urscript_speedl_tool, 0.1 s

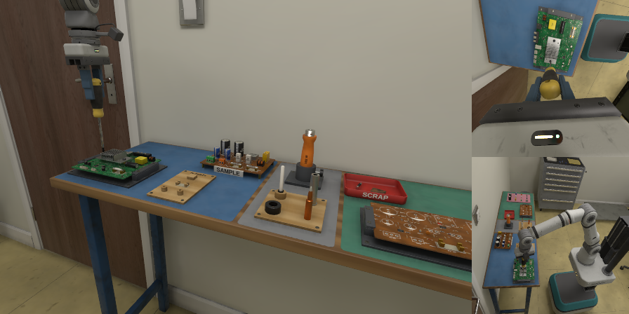R -372 86 725, 1 100 0, -12 1 -99, 33. Base. Camera 294, 1 33 94, 100 -2 0

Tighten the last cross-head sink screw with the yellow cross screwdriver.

speedl(in_tool([0.000, -0.005, -0.003, 0.03, -0.01, -2.19]), a=5)
rq_move(200)
set_base([0.000, 0.000, 0.00])
